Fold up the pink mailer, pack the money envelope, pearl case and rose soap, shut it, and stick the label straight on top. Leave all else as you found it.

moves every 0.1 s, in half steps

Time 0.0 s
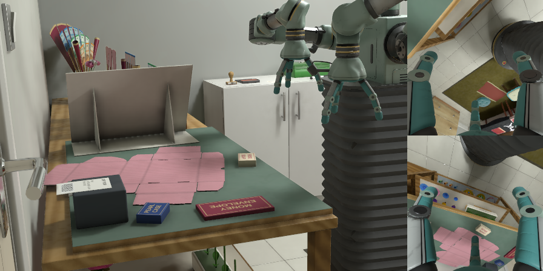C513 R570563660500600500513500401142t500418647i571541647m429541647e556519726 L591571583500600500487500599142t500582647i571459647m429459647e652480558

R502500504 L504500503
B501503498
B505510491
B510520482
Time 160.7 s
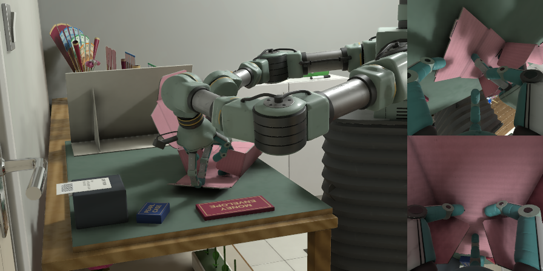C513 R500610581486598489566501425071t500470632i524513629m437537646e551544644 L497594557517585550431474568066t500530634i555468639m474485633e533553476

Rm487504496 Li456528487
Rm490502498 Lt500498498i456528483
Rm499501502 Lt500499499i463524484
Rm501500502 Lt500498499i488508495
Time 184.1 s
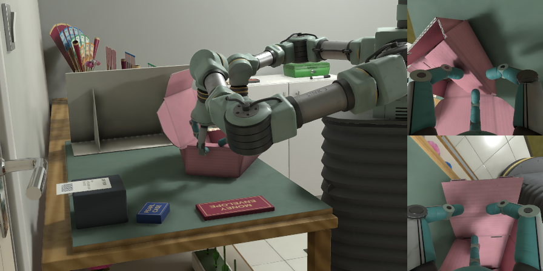C513 R527605661499600497561498421076t500470632i526515633m432538646e583535701 L500590586497594535465532412045t500530633i527484633m474485633e522560503

R610480547500490500500
R622478540500494500500 Li517499508
R620482527500496500500m501500500
R611488512500496500500
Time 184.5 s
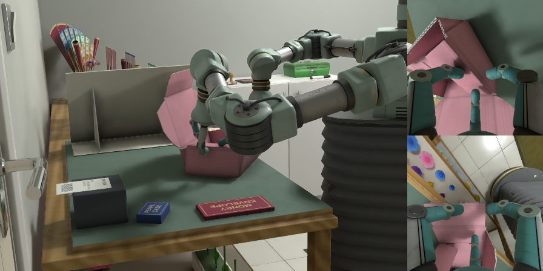C513 R546602668498600497564499423075t500470632i526515633m434538647e599533712 L501590586497594535465532412044t500530633i526485632m474485633e522560503

R594494489
R573498471 Li517498508
R542502447
R510504435
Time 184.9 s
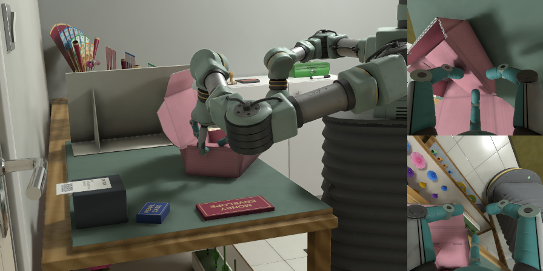C513 R557602664498600497565499424075t500470632i526515633m434538647e607534715 L501590586497594535465531412044t500530633i526485632m474485633e522560503

R474504453e444498474
R447502483
R431500511
R425500516 Li517498508
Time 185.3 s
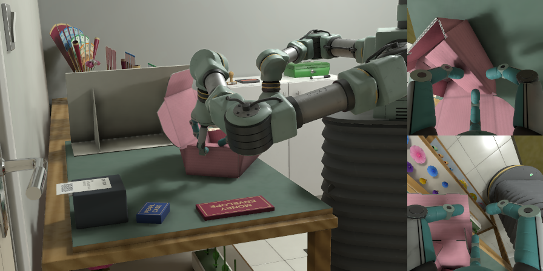C513 R549603660499600497565498424075t500470632i526515633m434539646e599534712 L501590587497594535465532412044t500530633i527485633m474485633e522560503

R422502508
R423504492m499499500 Li517497508
R426506477500494500500m498498501
R430508463500488500500
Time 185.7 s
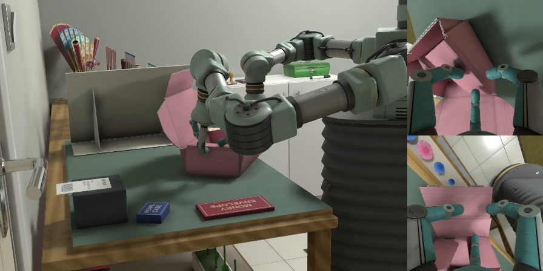C513 R537604659499600496566498425075t500470632i526515633m434538647e591534707 L500590587497594535465531412044t500530633i527485633m474485633e522560503

R438508450501478502500m497498500
R448508439501472502500
R464506431501468502500m498501498
R479504425501468502500m499503497
